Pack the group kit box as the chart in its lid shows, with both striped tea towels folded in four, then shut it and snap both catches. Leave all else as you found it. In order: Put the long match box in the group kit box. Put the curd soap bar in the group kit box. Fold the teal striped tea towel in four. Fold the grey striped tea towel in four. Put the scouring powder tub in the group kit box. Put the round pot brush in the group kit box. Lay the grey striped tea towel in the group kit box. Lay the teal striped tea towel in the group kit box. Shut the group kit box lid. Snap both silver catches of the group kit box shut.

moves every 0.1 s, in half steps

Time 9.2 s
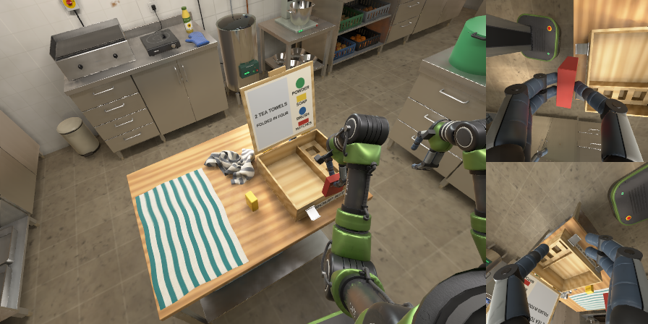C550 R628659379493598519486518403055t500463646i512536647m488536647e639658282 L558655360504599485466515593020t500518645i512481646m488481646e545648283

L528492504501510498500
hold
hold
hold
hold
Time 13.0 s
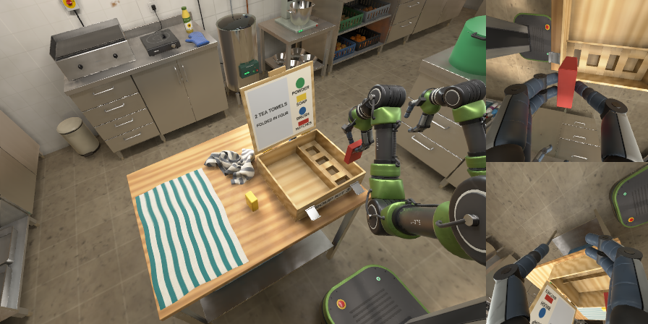C550 R651673434490598518503519402055t500463646i512536647m488536647e680669339 L588669404507599486453515587020t500518645i512481646m488481646e587659325

R501552498e499552502 L501552498e499552502
R500550500e499552504 L501552498e499552502
R500546500e498552506 L501546498e501550504
R501532498e497548512 L499534498e500544508
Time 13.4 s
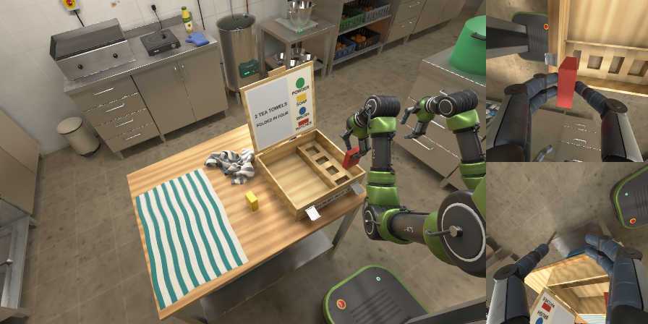C550 R651682435490598518503519402055t500463646i512536647m488536647e680678340 L588678404507599486453515587020t500518645i512481646m488481646e587668325

R499516496
hold
L501498498
hold
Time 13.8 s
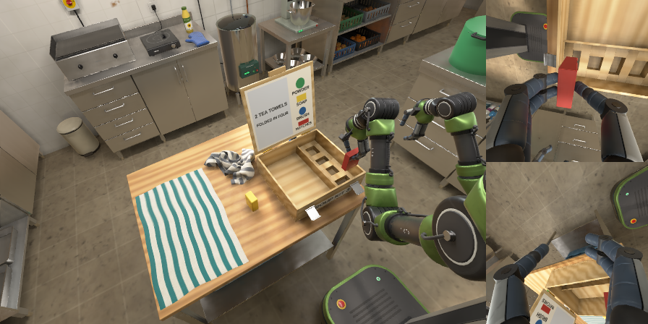C550 R651683434490598518503519402055t500463646i512536647m488536647e679682341 L588679404507599486453515587020t500518645i512481646m488481646e587671326

hold
hold
L496504499
L494512500502500499500
L494528500
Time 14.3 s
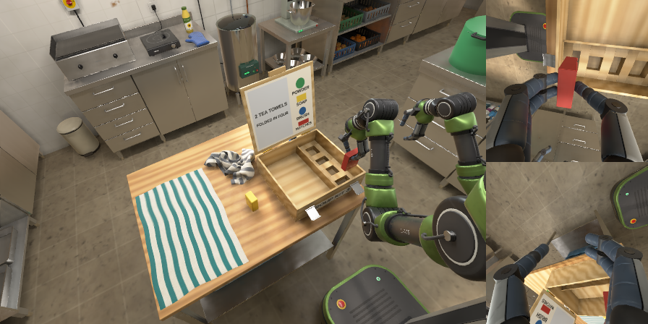C550 R651683435490598518503519402055t500463646i512536647m488536647e679682341 L588680404507599487453515587020t500518645i512481646m488481646e587671326

L494542500502500499500
L494556500502500499500
L496564499
L498566499
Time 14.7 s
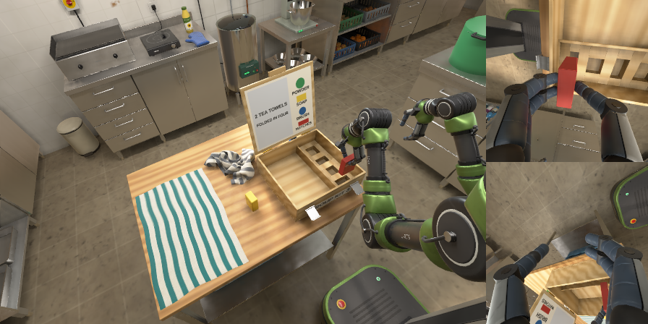C550 R651683434490598518503519402055t500463646i512536647m488536647e679682341 L587690405508599488453514587020t500518645i512481646m488481646e587674322

L499564498
L499556498
L499548496
L501534498
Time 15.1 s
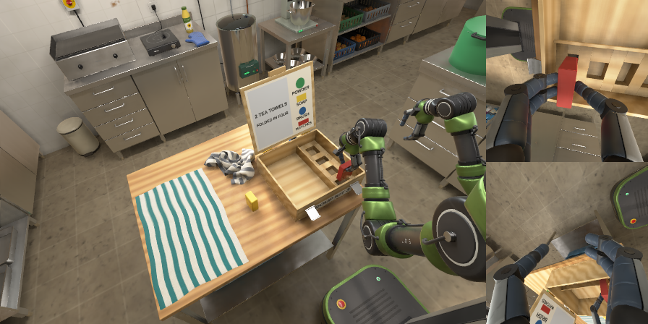C550 R651683434490598518503519402055t500463646i512536647m488536647e679682341 L587699405508599488453514587020t500518645i512481646m488481646e586675317

L501524498
hold
L499504498
hold
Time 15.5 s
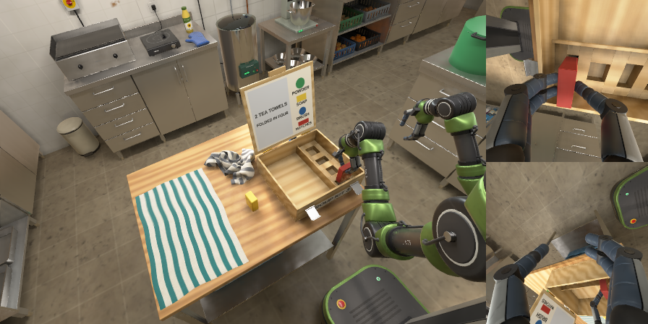C550 R651683434490598518503519402055t500463646i512536647m488536647e679682341 L587702405508599488453514587020t500518645i512481646m488481646e586676316

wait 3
L501500498
L501504498
L501508498
L501510498
